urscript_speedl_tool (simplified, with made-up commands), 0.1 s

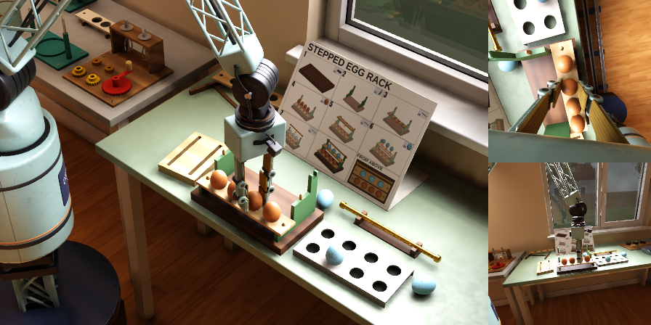R 30 1302 1396, 0 100 0, -88 0 -48, 42. Base. Camera 1390, 0 65 76, 100 -1 0

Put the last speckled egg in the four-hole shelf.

speedl(in_tool([0.003, 0.000, 0.005, 0.00, 0.00, 0.00]), a=5)
rq_move(178)
set_base([0.000, 0.000, 0.00])
